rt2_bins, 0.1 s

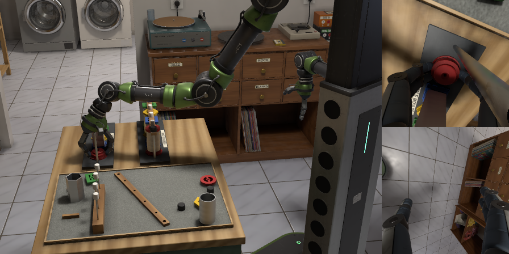R 384 -303 820, 50 -13 -86, 83 -22 51, 126, tips 0 -75 146, 12 74 147, -12 74 147. L 493 644 856, 0 -2 -100, 28 96 -2, 46, tips 0 33 145, 12 -31 146, -12 -30 146. Base. Camera -963 1337 1717, 71 -55 -44, -62 -79 -1

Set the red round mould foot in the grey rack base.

0 128 128 128 128 128 128 0 128 128 128 128 128 128 128 128 128 128 128 128 128 128 128 191 128 131 129 128 126 129 128 126 129 128 128 128
